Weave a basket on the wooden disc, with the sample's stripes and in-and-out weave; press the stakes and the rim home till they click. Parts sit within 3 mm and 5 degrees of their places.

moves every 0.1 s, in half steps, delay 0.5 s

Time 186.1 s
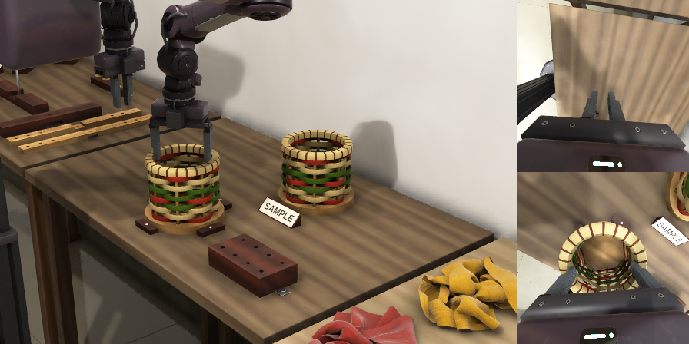C522 R455669674500600501598500478101e500568623 L415658734500600500575500566018e354552750

hold
R498500499500500500497
hold
hold
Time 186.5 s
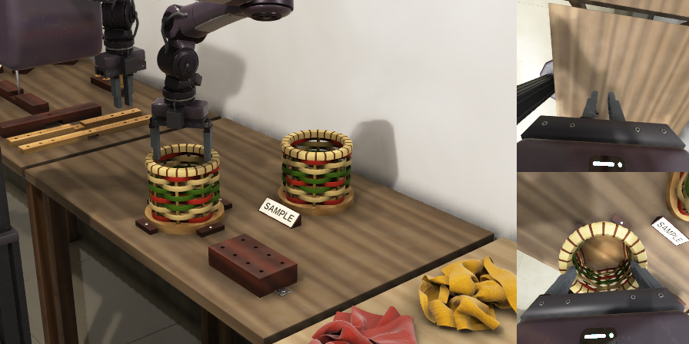C522 R455669674500600501598500478101e500569623 L416658734500600500575500566018e354552750

hold
hold
hold
R500476497
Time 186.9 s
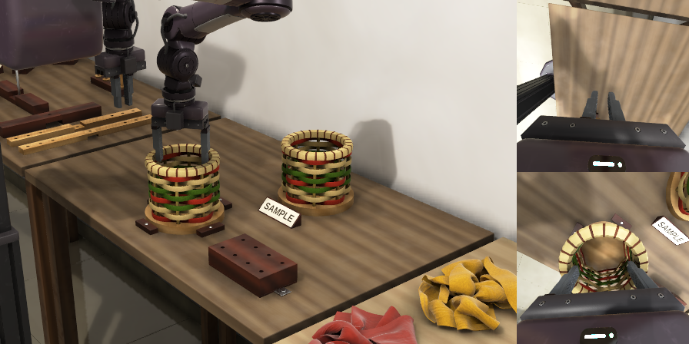C522 R455669674500600500598500478088e499569624 L416658734500600500575500566018e354552750

R503452492e510468497
R516446480
R532456459
R553474440 L501498496
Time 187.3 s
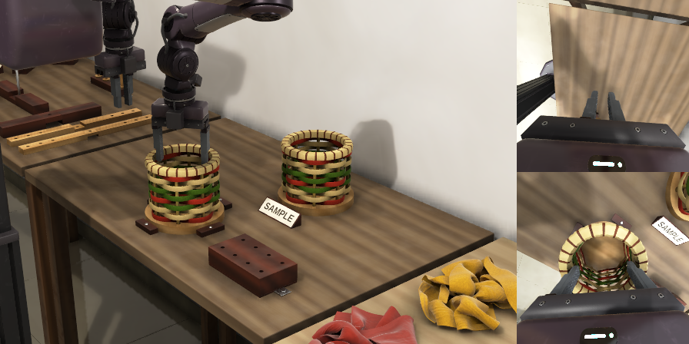C522 R455669674500600500598500478088e499569624 L416658734500600500575500566018e354552750

R568492424
R574500419
R573500420e520480401
R572500422e513476400
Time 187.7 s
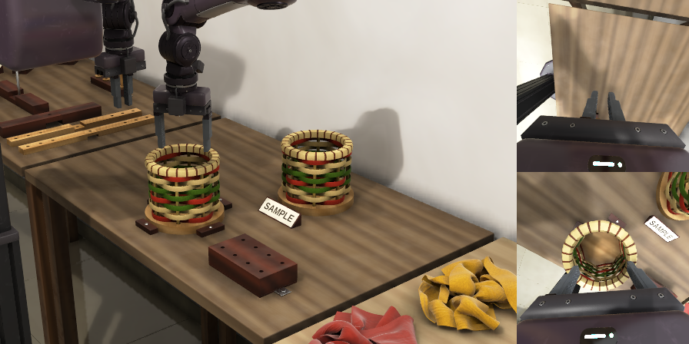C522 R459659670500600500598500478088e504562618 L416658734500600500575500566018e354552750

R572500422
R572500419
R573498420
R570500421
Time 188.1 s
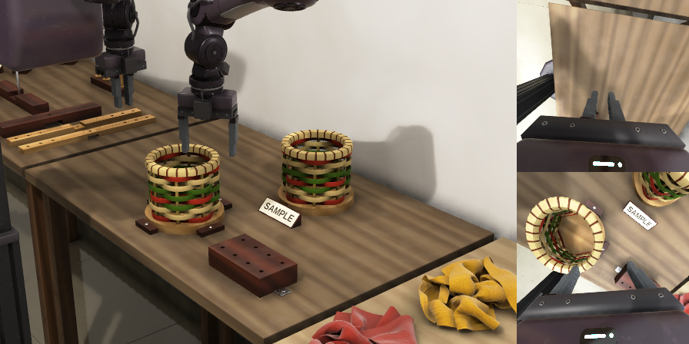C522 R475658653500600501598500478088e510558596 L416658734500600500575500566018e354552750

R568500424e478488419
R556500439e481488444
R538500459
R517498478
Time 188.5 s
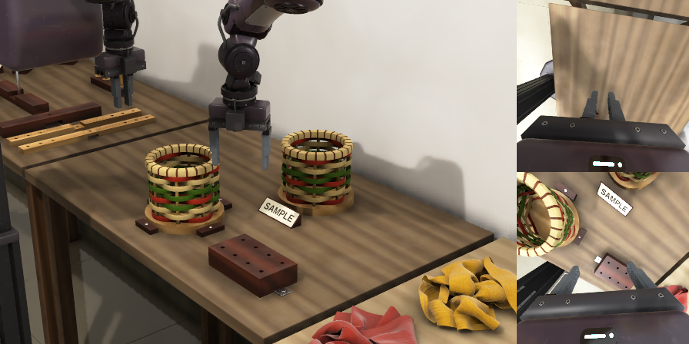C522 R491658636500600501598500478088e509555572 L416658734500600500575500566018e354552750

R503498492
hold
hold
hold
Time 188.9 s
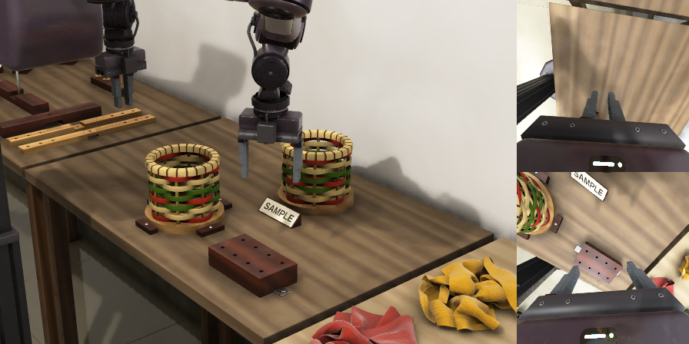C522 R504658623500600501598500478088e504553557 L416658733500600500575500566018e354552750

hold
R497500500
hold
hold
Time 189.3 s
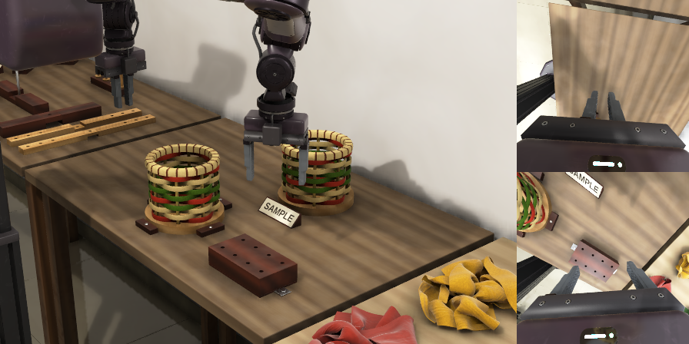C522 R504658622500600500598500478088e504553556 L416658734500600500575500566018e354552750

hold
hold
hold
hold
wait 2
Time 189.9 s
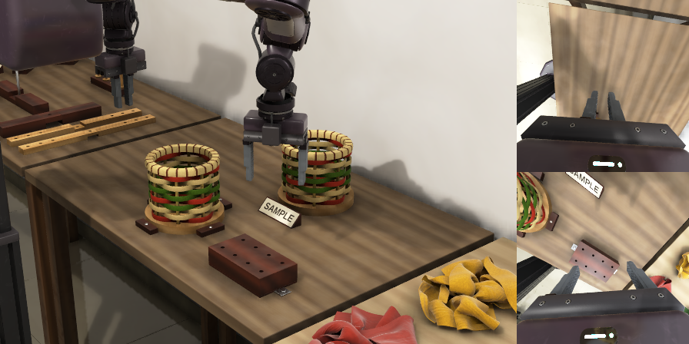C522 R504658622500600500598500478088e504553557 L416658734500600500575500566018e354552750

hold
hold
hold
hold
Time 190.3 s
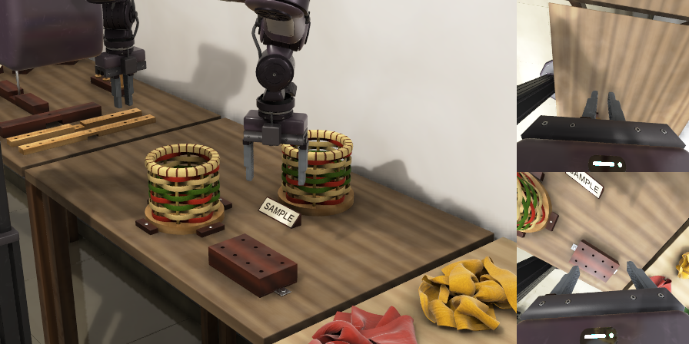C522 R504658622500600500598500478088e504553557 L416658734500600500575500566018e354552750

hold
hold
hold
hold
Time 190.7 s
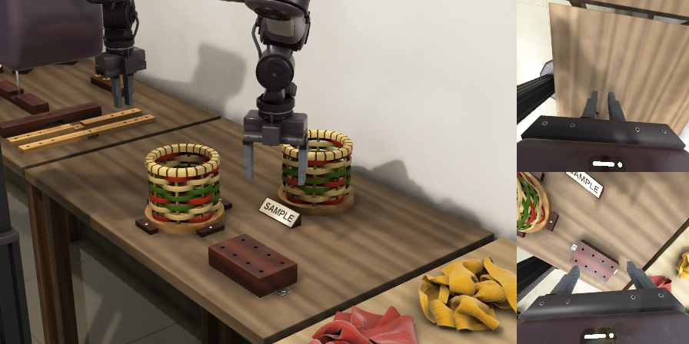C522 R504658622500600500598500478088e504553557 L416658734500600500575500566018e354552750

done
